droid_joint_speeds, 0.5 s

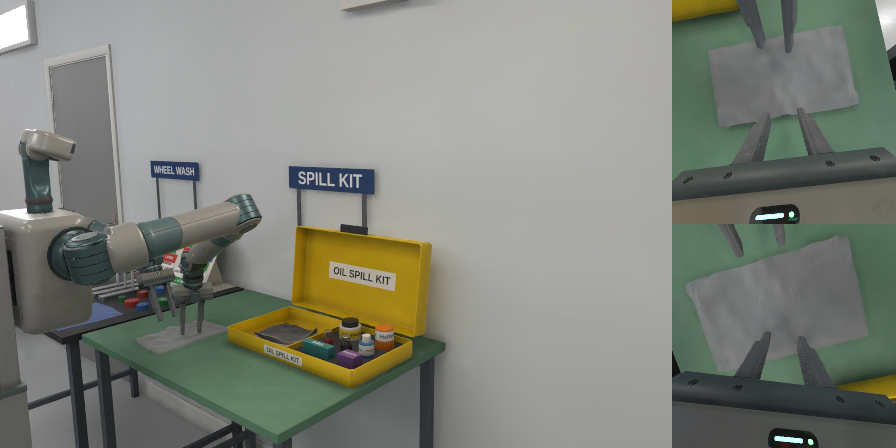R joints 101 9 -123 106 -89 46 25, 522 52 36, 1 19 -98, 93 -37 -6, 46. L joints 87 56 -105 116 94 -54 -34, 522 200 55, 0 -42 -91, -100 0 0, 46. Torso joints 733. Base. Camera -503 -1559 697, 73 66 -16, 67 -74 -1

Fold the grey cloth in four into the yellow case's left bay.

[-0.02, 0.04, -0.01, 0.02, -0.03, -0.05, -0.39, 0.64, 0.00, 0.00, 0.00, 0.00, 0.00, 0.00, 0.00, 0.64, -0.002, 0.000, 0.000, 0.000]
